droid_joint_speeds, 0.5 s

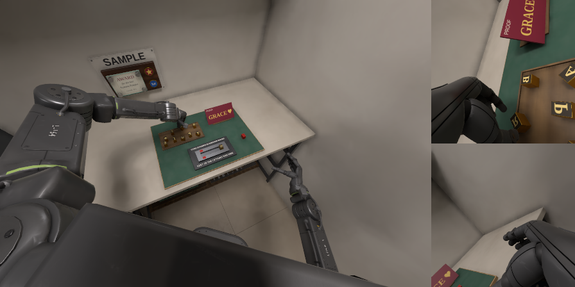R joints -17 16 -3 101 -48 10 146, 485 -191 74, 61 78 -10, 79 -61 7, 81, tips 13 -10 103, 18 89 104, 3 90 105, -11 90 102, -24 88 86. L joints 87 47 -124 83 42 -36 62, 609 324 57, 3 24 -97, -99 11 -1, 17, tips 12 -19 104, 12 -60 106, 6 -37 62, -8 -34 56, -18 -33 50. Torso joints 766. Base. Camera 124 18 627, 57 14 -81, 23 -97 0

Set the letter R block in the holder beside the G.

[0.00, 0.00, 0.00, 0.00, 0.00, 0.00, 0.00, 0.00, 0.000, 0.000, 0.000, 0.000, 0.000, 0.000, 0.000, 0.000, 0.000, 0.000, 0.000, 0.000, 0.000, 0.000, 0.000, -0.04, -0.03, 0.01, -0.04, -0.03, -0.01, 0.04, 0.78, 0.000, 0.000, 0.000, 0.000, 0.000, 0.000, 0.000, 0.000, 0.000, 0.000, 0.000, 0.000, 0.000, 0.000, 0.000, 0.000, 0.000, 0.000, 0.000]
